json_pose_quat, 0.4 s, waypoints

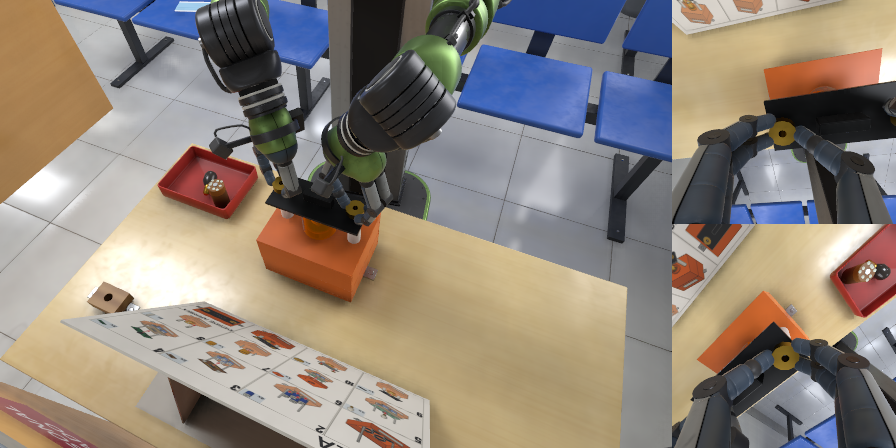R 502 -30 190, -4 -3 -100, -70 -71 5, 18, tips 0 -18 143, 12 16 145, -12 17 145. L 518 95 190, 2 4 -100, -38 -92 -4, 18, tips 0 18 144, 12 -17 146, -12 -17 145. Base. Camera 888 181 693, -54 -17 -82, -27 96 -2
{"right": {"position": [0.502, -0.030, 0.190], "rotation": [0.021, 0.924, -0.381, -0.012], "gripper": 0.018, "thumb": [0.000, -0.018, 0.143], "index": [0.012, 0.016, 0.145], "middle": [-0.012, 0.017, 0.145]}, "left": {"position": [0.518, 0.095, 0.190], "rotation": [0.020, -0.981, 0.193, -0.007], "gripper": 0.018, "thumb": [0.000, 0.018, 0.144], "index": [0.012, -0.017, 0.146], "middle": [-0.012, -0.017, 0.145]}, "base": [0.000, 0.000, 0.000]}

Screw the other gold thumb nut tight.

{"right": {"position": [0.502, -0.030, 0.191], "rotation": [0.012, 0.877, -0.480, -0.006], "gripper": 0.003, "thumb": [0.000, 0.007, 0.132], "index": [0.012, -0.002, 0.137], "middle": [-0.012, -0.002, 0.137]}, "left": {"position": [0.518, 0.094, 0.192], "rotation": [0.013, -0.952, 0.304, -0.004], "gripper": 0.003, "thumb": [0.000, -0.004, 0.134], "index": [0.012, 0.000, 0.139], "middle": [-0.012, -0.002, 0.139]}}
